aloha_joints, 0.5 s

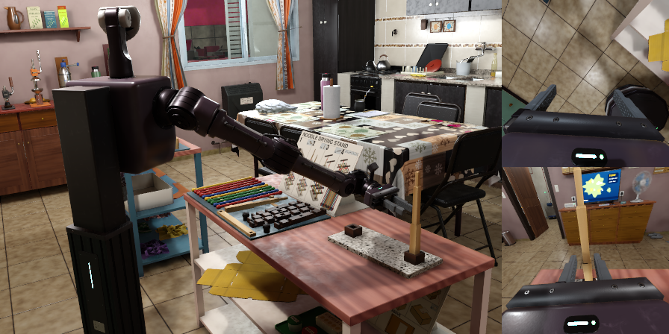R joints 35 53 -52 40 21 -89 99, 396 -775 174, -43 -88 -19, -90 44 -1, 32. L joints -2 -3 39 104 -5 -92 -35, 386 461 66, 13 9 -99, 1 -100 -9, 110. Torso joints 742. Base. Camera -1013 -1063 725, 83 49 -27, 49 -87 -5
[-0.028, -0.046, 0.682, 1.817, -0.082, -1.613, -0.603, 1.00, 0.607, 0.925, -0.907, 0.702, 0.361, -1.562, 1.734, 0.29, 0.742, 0.000, 0.000, 0.000]

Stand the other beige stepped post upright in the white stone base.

[-0.028, -0.046, 0.681, 1.818, -0.081, -1.613, -0.603, 1.00, 0.614, 0.860, -0.869, 0.889, 0.340, -1.648, 1.626, 0.29, 0.742, 0.000, 0.000, 0.000]
